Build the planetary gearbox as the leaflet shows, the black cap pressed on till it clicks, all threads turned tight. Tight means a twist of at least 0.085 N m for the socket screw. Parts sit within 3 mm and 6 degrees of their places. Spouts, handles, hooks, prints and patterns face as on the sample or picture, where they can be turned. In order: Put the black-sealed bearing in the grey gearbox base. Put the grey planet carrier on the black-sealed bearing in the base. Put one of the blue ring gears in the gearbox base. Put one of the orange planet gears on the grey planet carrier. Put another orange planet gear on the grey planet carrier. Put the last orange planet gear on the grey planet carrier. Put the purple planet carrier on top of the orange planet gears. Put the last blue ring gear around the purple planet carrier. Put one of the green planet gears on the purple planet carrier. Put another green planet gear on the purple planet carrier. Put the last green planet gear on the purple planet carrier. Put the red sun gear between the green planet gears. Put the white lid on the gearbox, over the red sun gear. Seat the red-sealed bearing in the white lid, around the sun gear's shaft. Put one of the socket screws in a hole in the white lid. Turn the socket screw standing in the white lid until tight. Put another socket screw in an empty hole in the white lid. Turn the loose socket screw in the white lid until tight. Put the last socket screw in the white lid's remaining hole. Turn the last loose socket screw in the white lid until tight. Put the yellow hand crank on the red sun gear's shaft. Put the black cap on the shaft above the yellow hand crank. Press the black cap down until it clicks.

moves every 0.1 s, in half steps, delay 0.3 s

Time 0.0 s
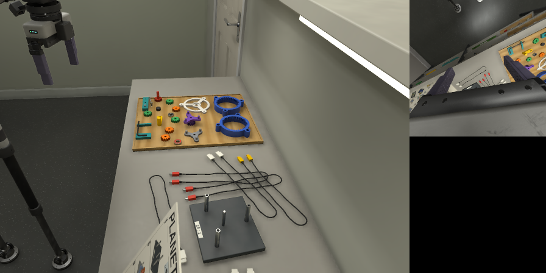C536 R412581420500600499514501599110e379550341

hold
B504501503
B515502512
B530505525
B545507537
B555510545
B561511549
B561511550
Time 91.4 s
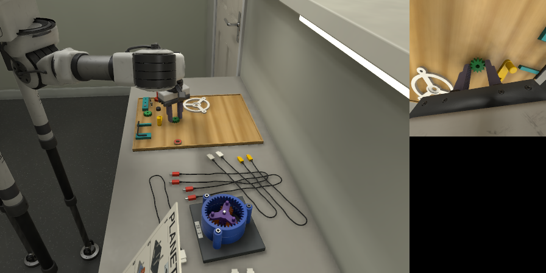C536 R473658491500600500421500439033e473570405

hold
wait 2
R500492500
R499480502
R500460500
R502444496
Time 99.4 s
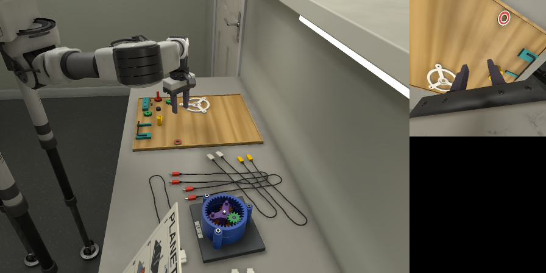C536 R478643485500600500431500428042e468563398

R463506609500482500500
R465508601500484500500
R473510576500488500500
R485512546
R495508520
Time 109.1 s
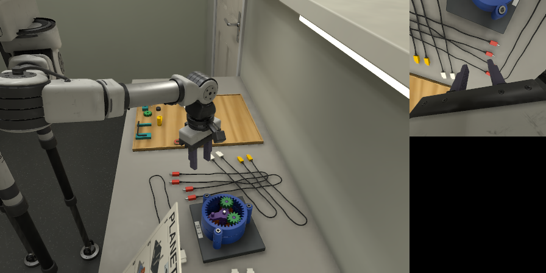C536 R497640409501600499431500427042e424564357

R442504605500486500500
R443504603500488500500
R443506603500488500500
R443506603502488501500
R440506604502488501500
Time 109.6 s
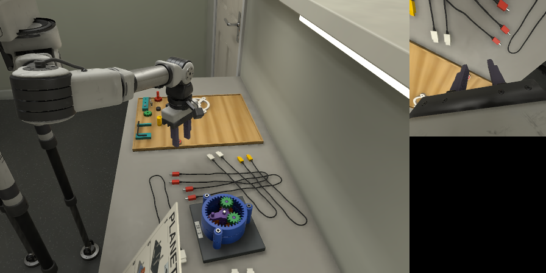C536 R482641436501600499440500420042e432563361

R440504604502488501500
R443504603500486500500
R443504603500486500500e580510585
R441506603502488501500
R440506604502488501500
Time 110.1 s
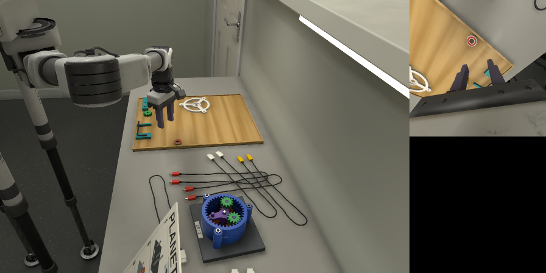C536 R467643462501600500449500414042e450562374

R441506603500488500500
R445510600500488500500
R449516591502490501500
R463520564502492501500
R477522536
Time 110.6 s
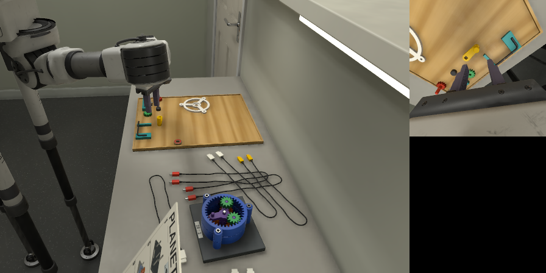C536 R452644488501600499459500409042e469564400

R492514516
hold
hold
hold
R499510497
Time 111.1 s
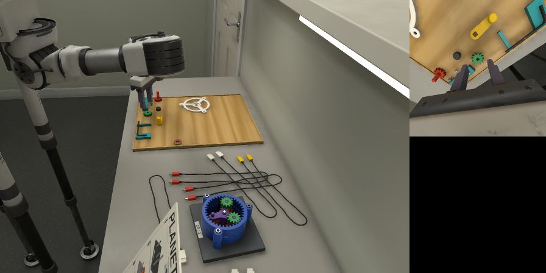C536 R445649500501600500463500407042e477567419

R501522498
R500536500
R500542500
R500538500
R500526500
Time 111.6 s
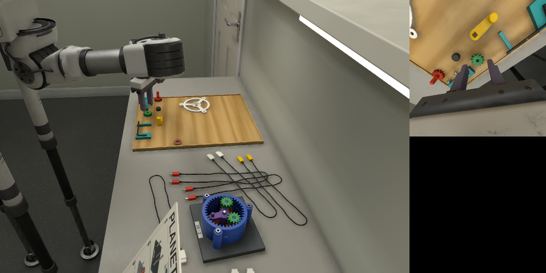C536 R445651500501600500463500407042e477568419

R500512500
hold
R500500500
R500500500500500500494
hold
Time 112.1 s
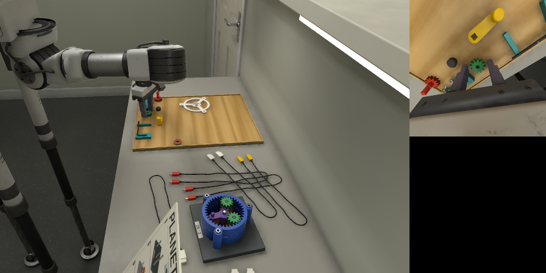C536 R445658500501600500463500407042e478573420

hold
R500500500500500500494
R500500500500500500494
R500500500500500500494
hold
R500500500500500500494
hold
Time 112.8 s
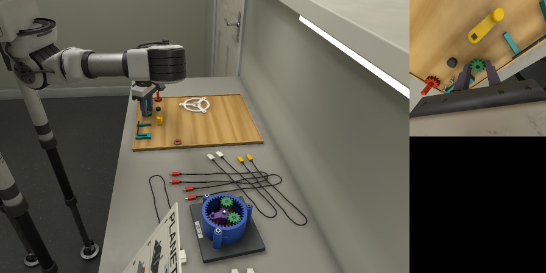C536 R445658500501600500463500407032e478573420

hold
R500490500
R500480500
R500460500
R503444495
R514434469500504500500
R528434440500508500500
R540454413499512502500
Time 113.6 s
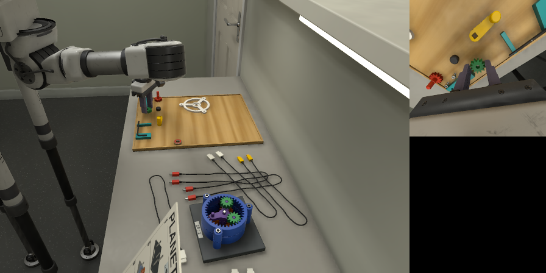C536 R445653500501600500463500407032e477570419

R547476398499512502500e442490376
R550490393500512500500e431500375
R551494391500512500500
R549496390498512499500
R549496390498512499500
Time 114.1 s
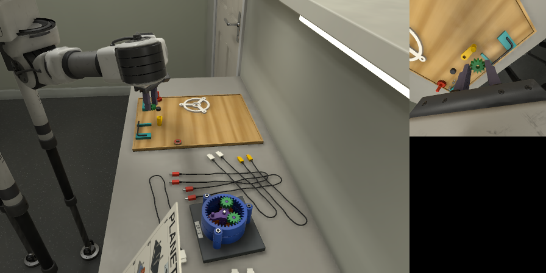C536 R454641481500600500456500410032e468562397

R550496393498510499500
R551496391500510500500
R551494391500512500500
R551494391498512499500
R550494393498512499500
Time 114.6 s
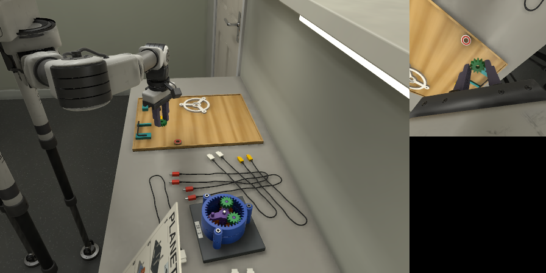C536 R467640454500600500447500415032e445562370

R548496392498512499500e434508467
R548496392500512500500
R551496391500512500500
R551494391498512499500
R548494392498512499500
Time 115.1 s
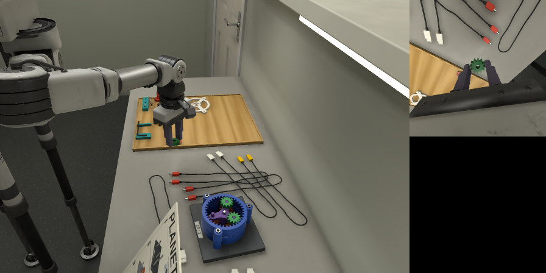C536 R479638426500600500438500421032e425562357

R548496392498512499500
R550496393500512500500
R550496393500512500500
R550496393498512499500
R549500395498512499500
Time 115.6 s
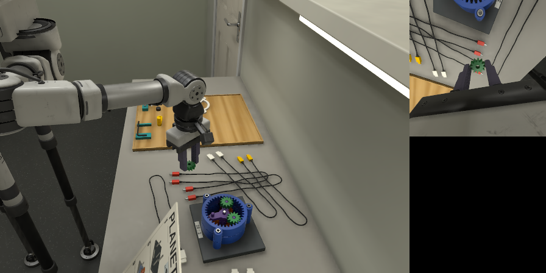C536 R492637398500600500430500428032e415564353

R546506400498512499500
R536520420498508499500
R524530447498504499500
R512526477
R505512494
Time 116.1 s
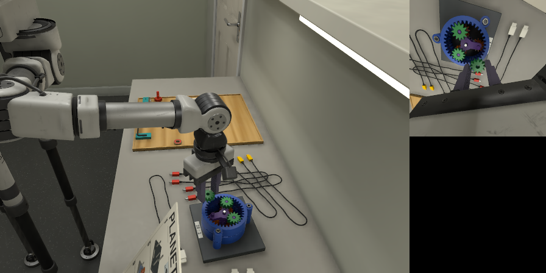C536 R505637371500600500423500436032e416567353

hold
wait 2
R500502500
R500506500
R500508500500502500500
R500510500
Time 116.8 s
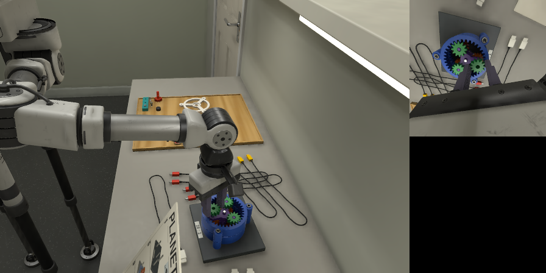C536 R507641367500600499423500437032e418570353

R500512500
R500512500
R500508500500500500510
R500504500501500498504
hold
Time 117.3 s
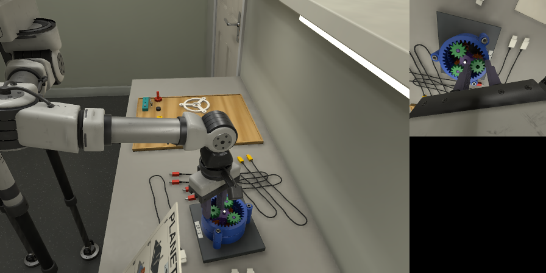C536 R507644367500600499422500437032e418571353

R500500500500500500500
hold
hold
hold
hold
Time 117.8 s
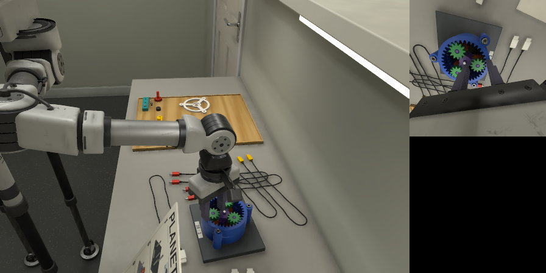C536 R507645367501600500422501437036e418572353

R500494500
R498486504
R491476527500498500500e492492498
R483470552
R473478580500496500500
R466490597500494500494
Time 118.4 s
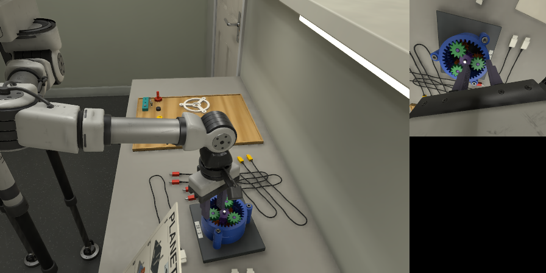C536 R507643367501600500422500437036e418571353

R466500608500494500500
R466502608500494500500
R465504610502494501500
R466504608502494501494
R466504608
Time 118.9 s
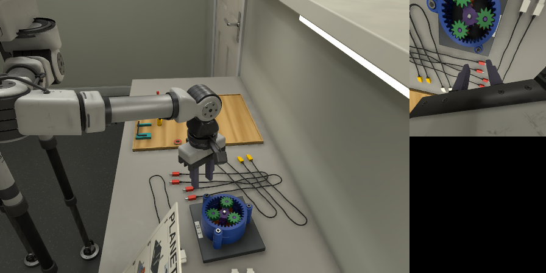C536 R499639390501600499425500434032e417567353

R466502608502496501494
R465502610502494501500e543502517
R463504609500494500500
R463506609500494500500
R466504608502494501500
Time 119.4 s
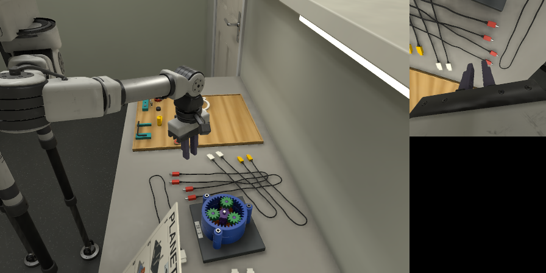C536 R490640418501600500428500431018e424564356

R466504608502494501500
R464504607500494500500
R463504609500494500500
R465504610502494501500
R466504608
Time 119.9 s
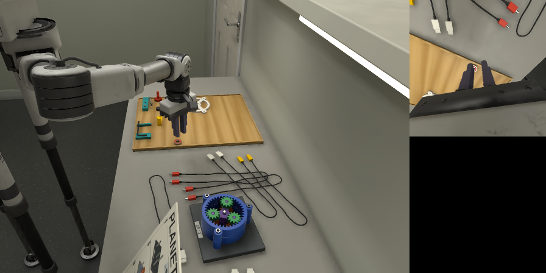C536 R480641446501600500432500427018e439564365

R464504607500496500500e576512581
R463502609500494500500e573510591
R465502610500494500500
R466504608502494501500
R464504607502494501500
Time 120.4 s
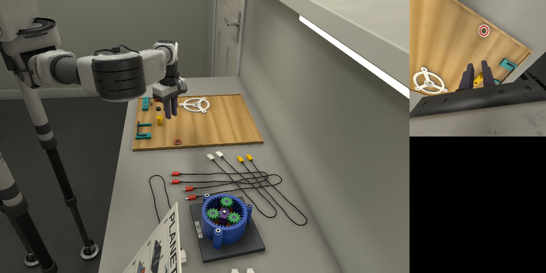C536 R471642473501600499435500424018e459564383

R464504607502494501500
R463502609500494500500
R463504609500494500500
R464504607500494500500
R466506602
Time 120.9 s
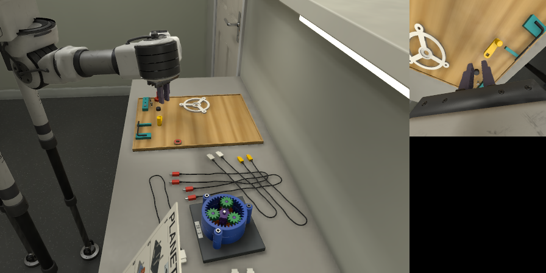C536 R462643501501600500439500421018e474566411

R468508594502496501500
R476512569
R485512542
R495506518
R497502505
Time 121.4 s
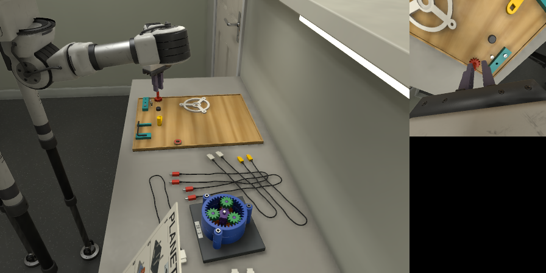C536 R453645527500600499443500418018e479568440

hold
hold
R502508501
R502518501500498500500
R500528500
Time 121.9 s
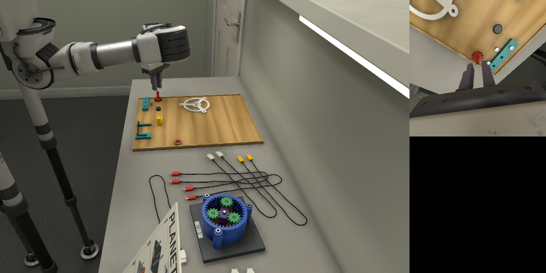C536 R451646531500600500443500418018e479569446

R500530500
R500526500
R500518500
hold
R500502500
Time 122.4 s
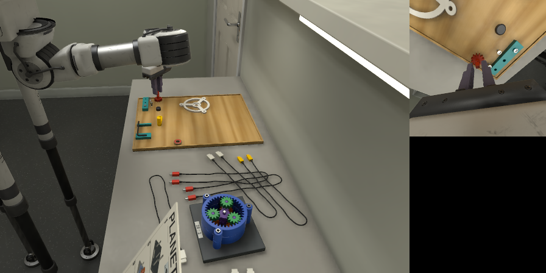C536 R451652531500600500443500418018e479572447

R500500500500500500482
hold
hold
hold
hold
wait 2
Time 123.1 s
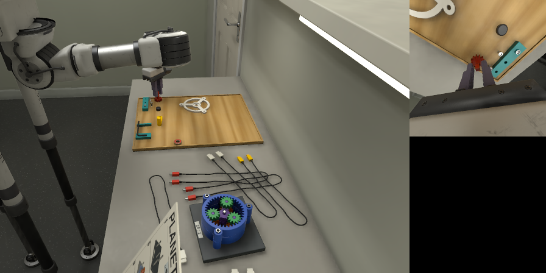C536 R451653531500600500443500418015e479573447

hold
R500480500
R502458496e499484488
R507434481500504500500e498472472
R516424459500506500500
R526436430500508500500
